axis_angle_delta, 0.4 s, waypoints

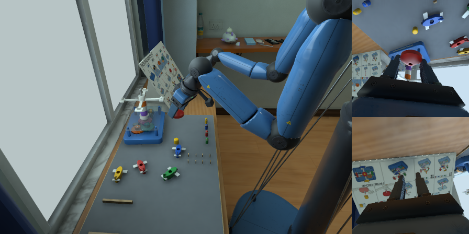R 647 -237 968, 68 33 -66, -44 90 0, 30. L 493 172 1040, 47 -9 -88, 19 98 0, 53. Base. Camera 132 819 1502, 41 -73 -55, -88 -47 -4

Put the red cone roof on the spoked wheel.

right position: 0.0 0.0 0.0
left position: 14.1 -1.3 7.9; rotation: 0.00 -0.04 1.00 26.0; gripper: 4.3
base: 0.0 0.0 0.0
